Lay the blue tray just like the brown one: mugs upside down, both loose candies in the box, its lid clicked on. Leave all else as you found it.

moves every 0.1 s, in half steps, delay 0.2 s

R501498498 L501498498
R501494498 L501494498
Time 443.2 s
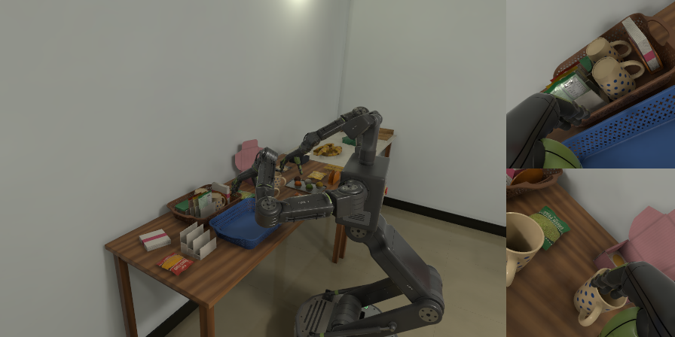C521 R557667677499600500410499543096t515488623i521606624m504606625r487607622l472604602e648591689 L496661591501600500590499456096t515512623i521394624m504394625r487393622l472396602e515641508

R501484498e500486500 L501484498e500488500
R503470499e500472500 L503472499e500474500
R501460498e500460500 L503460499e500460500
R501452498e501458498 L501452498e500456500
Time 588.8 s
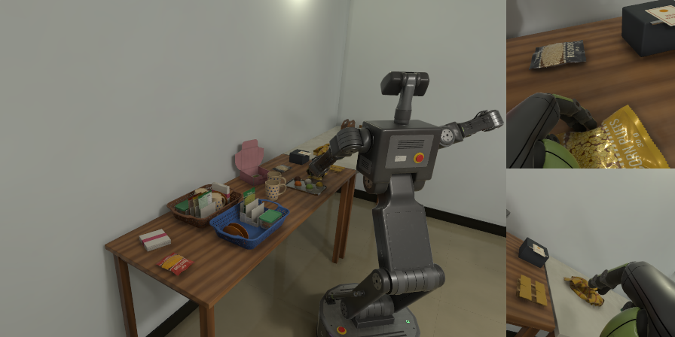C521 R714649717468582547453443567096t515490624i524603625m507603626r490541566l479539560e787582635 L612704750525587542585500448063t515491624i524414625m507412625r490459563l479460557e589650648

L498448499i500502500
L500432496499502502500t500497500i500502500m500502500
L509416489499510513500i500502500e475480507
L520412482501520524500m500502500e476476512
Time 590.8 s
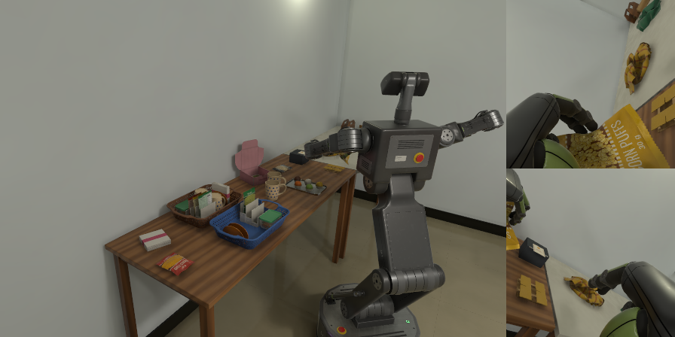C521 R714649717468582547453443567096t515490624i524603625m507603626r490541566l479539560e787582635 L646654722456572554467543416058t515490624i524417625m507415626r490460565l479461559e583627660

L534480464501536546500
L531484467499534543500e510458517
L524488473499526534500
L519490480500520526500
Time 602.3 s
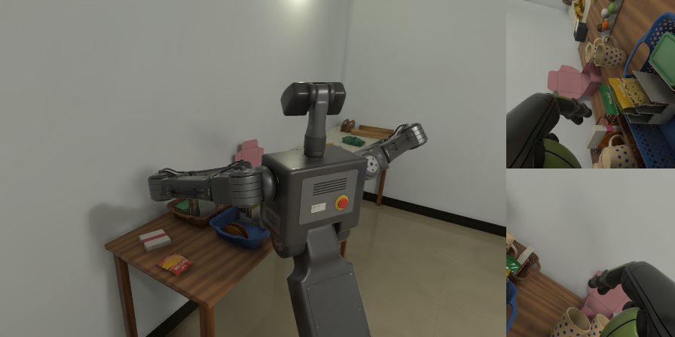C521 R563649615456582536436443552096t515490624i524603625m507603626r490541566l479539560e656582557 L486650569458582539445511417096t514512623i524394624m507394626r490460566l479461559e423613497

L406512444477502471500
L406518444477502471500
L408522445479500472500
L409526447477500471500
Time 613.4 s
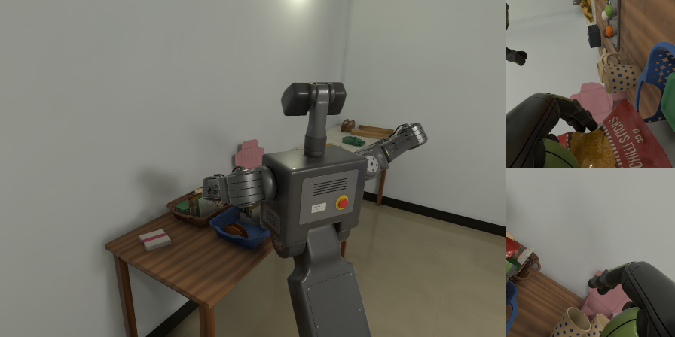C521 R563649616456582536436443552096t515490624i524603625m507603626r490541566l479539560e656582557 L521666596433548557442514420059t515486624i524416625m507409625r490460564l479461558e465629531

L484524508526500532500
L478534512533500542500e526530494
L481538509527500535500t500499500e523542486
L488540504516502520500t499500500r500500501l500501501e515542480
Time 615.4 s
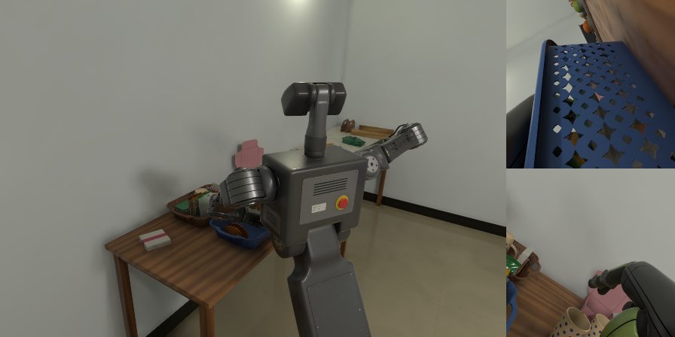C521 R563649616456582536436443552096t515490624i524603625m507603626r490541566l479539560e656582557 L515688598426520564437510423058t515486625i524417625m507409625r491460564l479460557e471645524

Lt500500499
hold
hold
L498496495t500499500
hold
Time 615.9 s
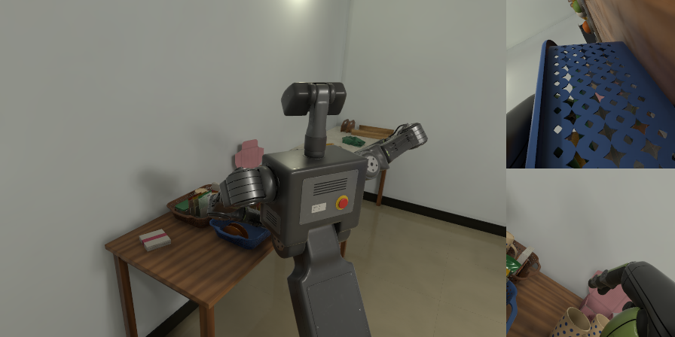C521 R563649615456582536436443552096t515490624i524603625m507603626r490541566l479539560e656582557 L515688598426521564437510423059t515487624i524417625m507409625r491460564l479461558e471645524

hold
hold
Lt500500501i500499500m500499500
Lt500508502i500493501m500495500r500500501l500500501
Lt500517501i500485501m500490500
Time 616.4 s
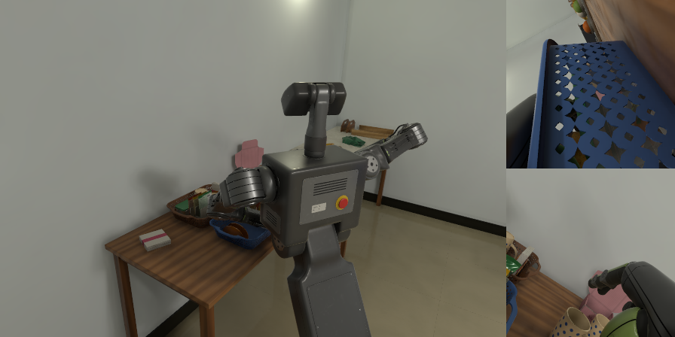C521 R563649615456582536436443552096t515490624i524603625m507603626r490541566l479539560e656582557 L515688598426521564437510423059t515487624i524417625m507409625r491460564l479461558e470645523

Lt500520499i499484500m500489500r500500501l500500501
Li499489499
Li500494499
hold
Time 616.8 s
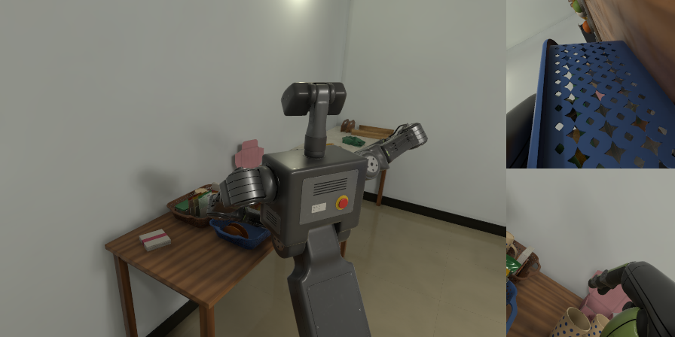C521 R563649616456582536436443552096t515490624i524603625m507603626r490541566l479539560e656582557 L515688598426520564437510423086t515502625i524402626m507400626r491460565l479461559e470645523

Li500499500
hold
hold
hold
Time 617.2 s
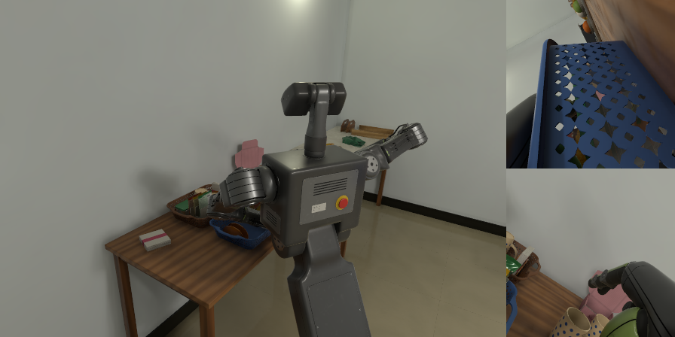C521 R563649616456582536436443552096t515490624i524603625m507603626r490541566l479539560e656582557 L515688598426521564437510423096t515509624i524397625m507397625r491460566l479461559e470645523

Rt500497499i500505498m499502499r500499501
Rt499488495i499514493m499509495r499501515l500499504
Rt499481490i498520489m498519490r497523541l499505528
Rt501478486i498523484m498521487r496565545l494539545
Rt499484488m498514490r496588523l491579525
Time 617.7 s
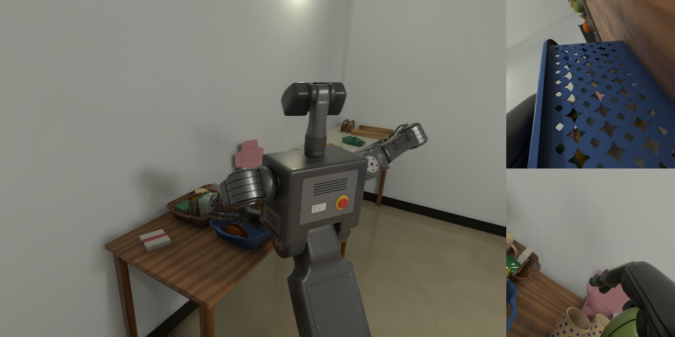C521 R563649615456582536436443552096t514480620i523612622m506612621r489541583l479538567e656582557 L515688598426521564437510423096t515509624i524397625m507397625r491460566l479461559e470645523

Rt500492492i499510490m499511491r500570499l491577501
Rt500497495l495548483
Rt501499498i500502498r502510494l500515488
Rm500501499l500506493 L502496496
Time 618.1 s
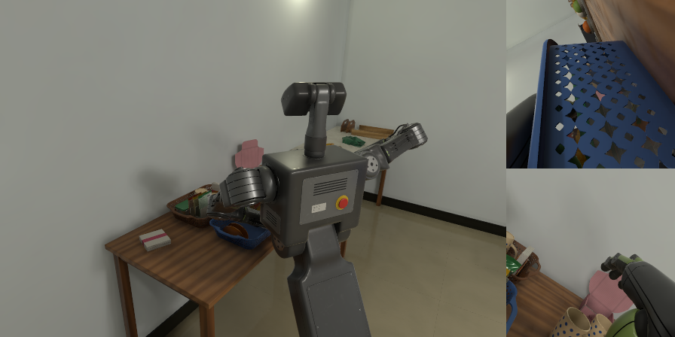C521 R563649616456582536436443552096t514464607i521629608m504629609r487628606l470618591e656582557 L515688598426521564437510423096t515509624i524397625m507397625r491460566l479461559e470645523

Ri500500499l499505495 L511490489
Rl499503497 L522480479e510496506
Rl500502498 L526474474
L526468474
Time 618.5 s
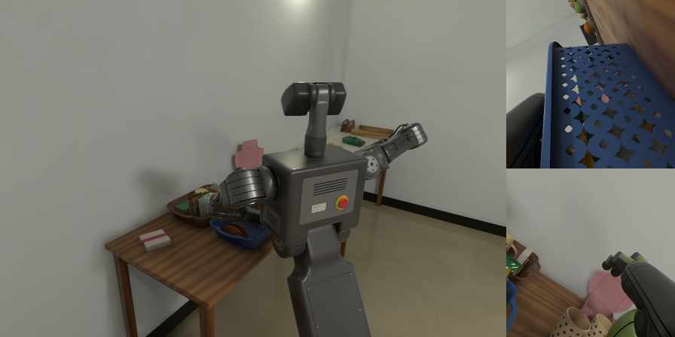C521 R563649615456582536436443552096t515464607i521630607m504630608r488630605l469625584e656582557 L517686596426521564437510423096t515509624i524397625m507397625r491460566l479461559e471644524

L526452474
L522436472501500498500e497494503
L490432472498500490500e464498487
L451438471496500479500e430492475
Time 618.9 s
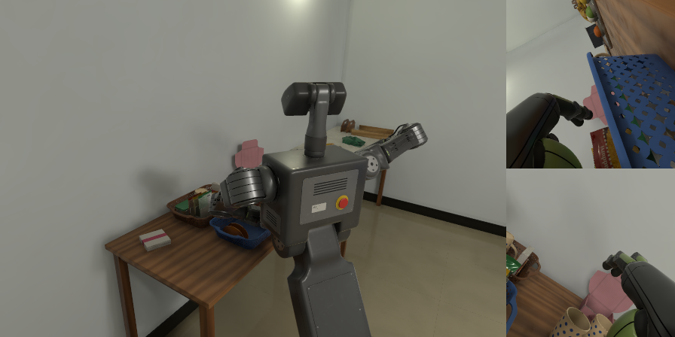C521 R563649616456582536436443552096t515464607i521630607m504630608r488630605l469625583e656582557 L523677591426521564436511424096t515509624i524397625m507397625r491460566l479461559e472643525

L422444470496494464500e411484465
L407446468494488452500e409480454
L403448466490484450500e410480445
L403450466491482455500e418478442
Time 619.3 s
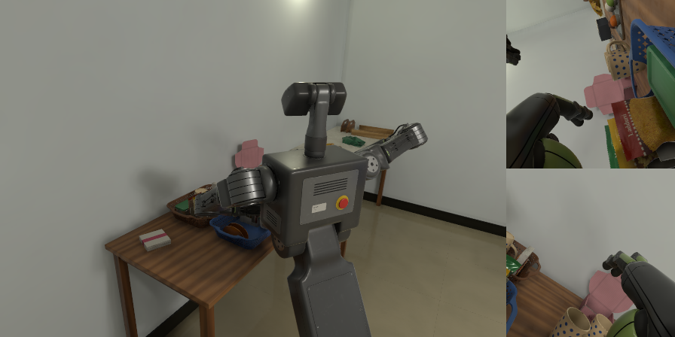C521 R563649615456582536436443552096t515464607i521630607m504630608r488630605l469625583e656582557 L511667585431538561442520421096t515509624i524397625m507397625r491460566l479461559e459642520

L404452465491480459500e422474437
L402452464492480462500e426468433
L402454464493480465500e431464430
L402456464493478465500e436462426
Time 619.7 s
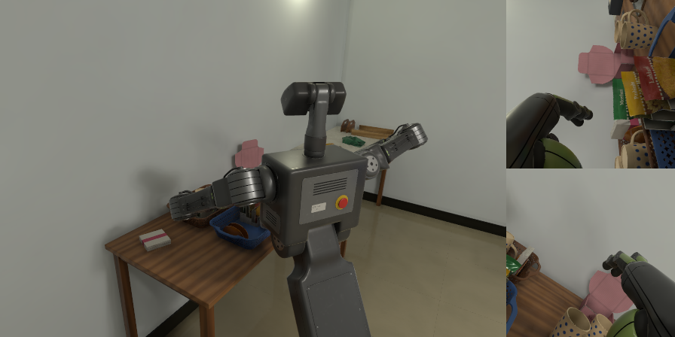C521 R563649615456582536436443552096t515464607i521630607m504630608r488630605l469625583e656582557 L491657578441564549462530413096t515509624i524397625m507397625r491460566l479461559e440636507

L403454462492478466500e442456422
L404454460492478466500e448450418
L406456461492476466500e455448416
L404456460492472466500e463446417
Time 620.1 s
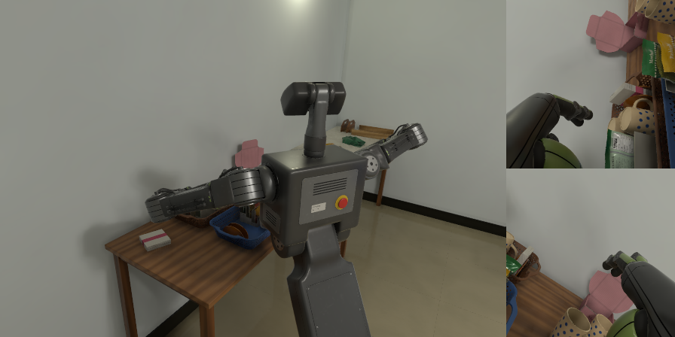C521 R563649615456582536436443552096t515464607i521630607m504630608r488630605l469625583e656582557 L468648569455582534487532406096t515509624i524397625m507397625r491460566l479461559e423625486

L405456458493470465500
L403456458494470463500
L405456458495468461500
L411458459496466462500
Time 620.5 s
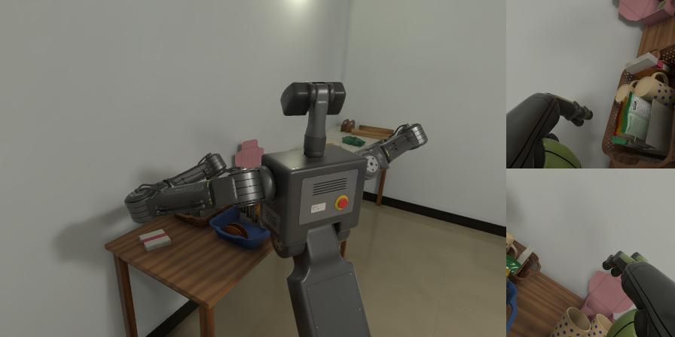C521 R563649615456582536436443552096t515464607i521630607m504630608r488630605l469625583e656582557 L450640562470593523512528405096t515509624i524397625m507397625r491460566l479461559e417616472

L428466466498470469500
L450476475498480478500
L476486486498490488500
hold
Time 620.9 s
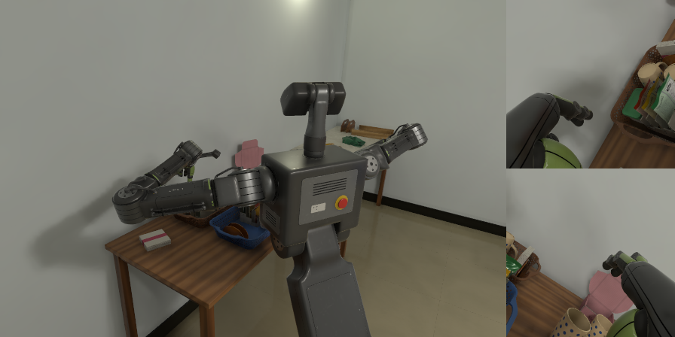C521 R563648615456582536436443552096t515464607i521630607m504630608r488630605l469625583e656582557 L432632553492598516541518410096t515509624i524397625m507397625r491460566l479461559e416607455

hold
hold
hold
hold
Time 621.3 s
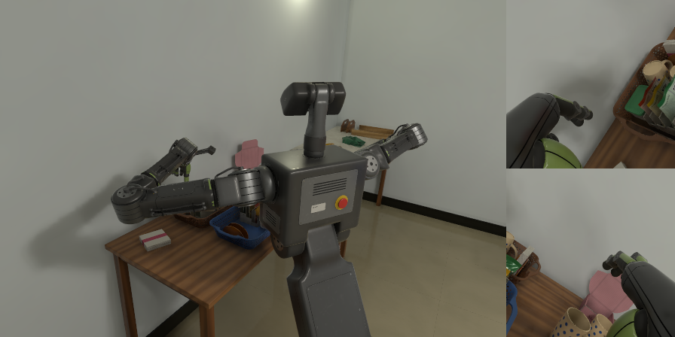C521 R563649615456582536436443552096t515464607i521630607m504630608r488630605l469625583e656582557 L431631553493599516542517411096t515509624i524397625m507397625r491460566l479461559e416606454

L501500498
L501502498
hold
hold
hold
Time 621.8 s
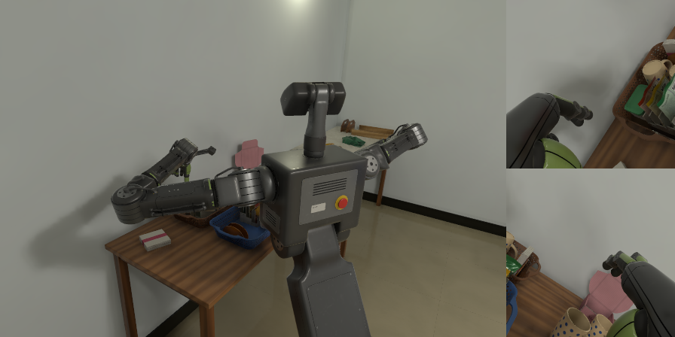C521 R563649615456582536436443552096t515464607i521630607m504630608r488630605l469625583e656582557 L431632553493599516542517411096t515509624i524397625m507397625r491460566l479461559e416606454

hold
B500501501
B500502503
B499503505
B499504506
B499505507
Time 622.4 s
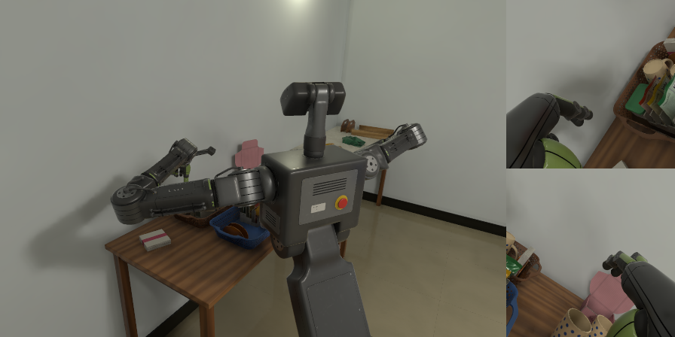C521 R562649615456582536436443551096t515464607i521630607m504630608r488630605l469625583e656582557 L431632552493599515543517411096t515509624i524397625m507397625r491460566l479461559e416606453

B499505509
B499506510
B499507512
B499508512
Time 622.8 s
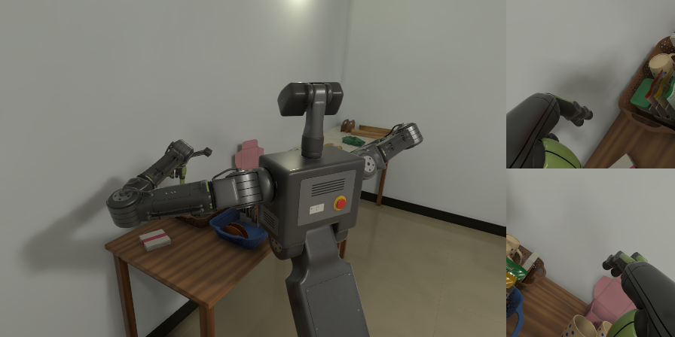C521 R556649614455582535435443550096t515464607i521630607m504630608r488630605l469625583e651582559 L426632547492599515545517412096t515509624i524397625m507397625r491460566l479461559e414606448

B498508514
B498509514
B498510515
B499510516
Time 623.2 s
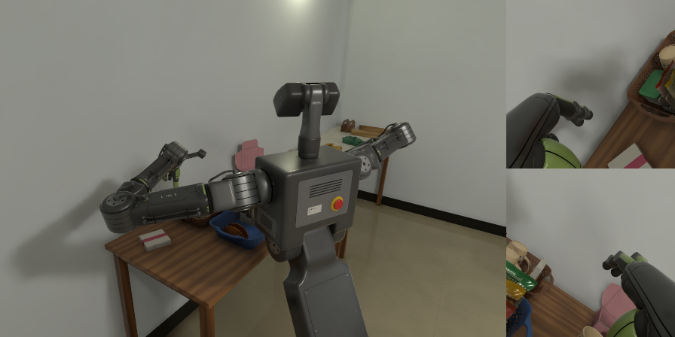C521 R547649612453582533433443547096t515464607i521630607m504630608r488630605l469625583e645582561 L421632540492599515549517414096t515509624i524397625m507397625r491460566l479461559e413606440

B498510517
B498510517
B498511516
B498511517
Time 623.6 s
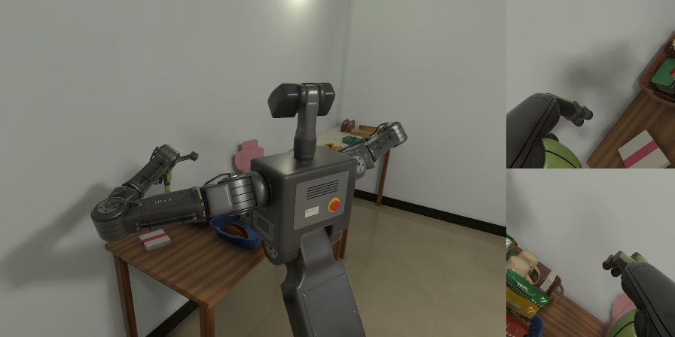C521 R537649609452582531430443544096t515464607i521630607m504630608r488630605l469625583e637582563 L414632531491599514553517417096t515509624i524397625m507397625r491460566l479461559e411606431

B498511517
B498510517
B498510516
B498510516
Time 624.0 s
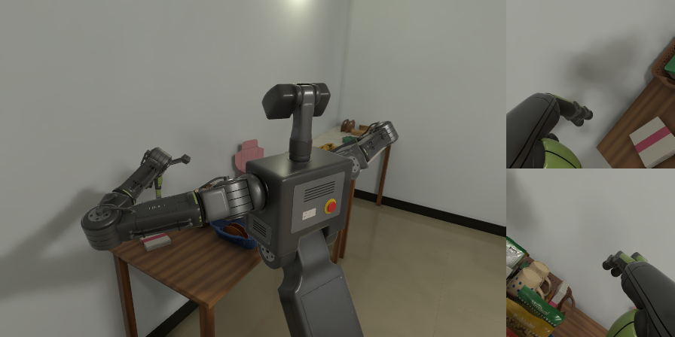C521 R527648606450582528428443540096t515464607i521630607m504630608r488630605l469625583e629582564 L408632521490599514557517420096t515509624i524397625m507397625r491460566l479461559e410606421

B498510516
B498509515
B499509514
B499508513
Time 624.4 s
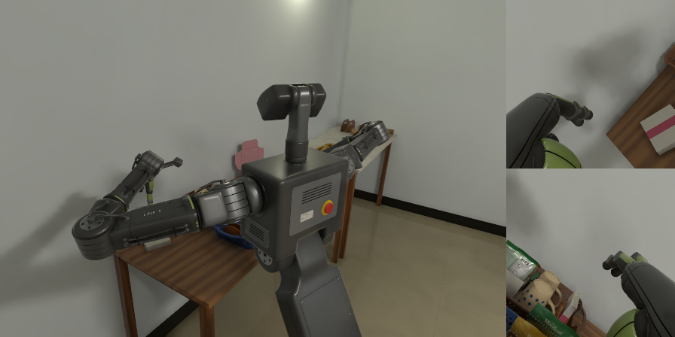C521 R518649602449582526427443537096t515464607i521630607m504630608r488630605l469625583e623582565 L403632513490599514560517422096t515509624i524397625m507397625r491460566l479461559e409606414

B499508512
B498507511
B499506510
B499505508
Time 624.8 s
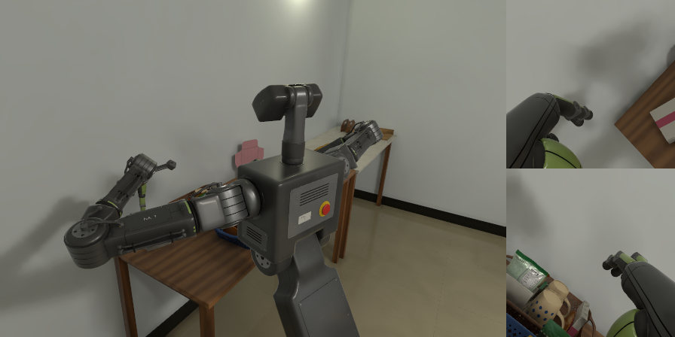C521 R511649599448582524425443534096t515464607i521630607m504630608r488630605l469625583e617582566 L399632506489599513563517424096t515509624i524397625m507397625r491460566l479461559e409606407

B499504506
B499503505
B500502504
B500502503
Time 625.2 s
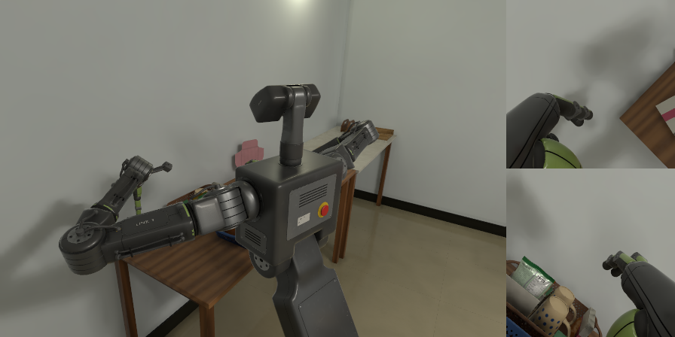C521 R506648597448582523425443532096t515464607i521630607m504630608r488630605l469625583e613582566 L397632501489599513565517426096t515509624i524397625m507397625r491460566l479461559e409606402

hold
hold
hold
hold
